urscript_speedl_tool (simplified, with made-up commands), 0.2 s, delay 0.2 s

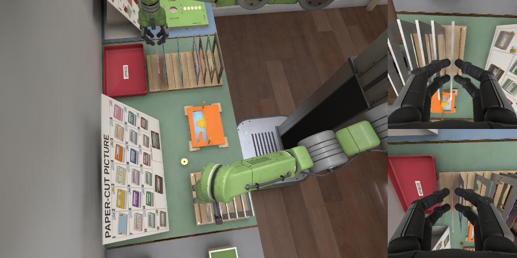R -111 778 655, 0 100 -1, 99 0 14, 9, tips 18 -12 147, 18 13 147, -18 12 147, -18 -12 147. L 84 804 78, 0 100 0, -99 0 -14, 7, tips 18 12 146, 18 -11 146, -18 -12 146, -18 12 146. Base. Camera 941, 4 94 34, 100 -5 0

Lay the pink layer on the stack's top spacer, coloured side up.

right: speedl(in_tool([0.000, 0.000, 0.000, 0.00, 0.00, 0.00]), a=5)
right: rq_move(238)
right: set_thumb([0.000, 0.000, 0.000])
right: set_index([0.000, 0.000, 0.000])
right: set_middle([0.000, 0.000, 0.000])
right: set_ring([0.000, 0.000, 0.000])
left: speedl(in_tool([0.000, 0.000, 0.000, 0.00, 0.00, 0.00]), a=5)
left: rq_move(255)
left: set_thumb([0.000, -0.051, -0.026])
left: set_index([0.000, 0.071, -0.040])
left: set_middle([0.000, 0.068, -0.040])
left: set_ring([0.000, -0.069, -0.040])
set_base([0.000, 0.000, 0.00])
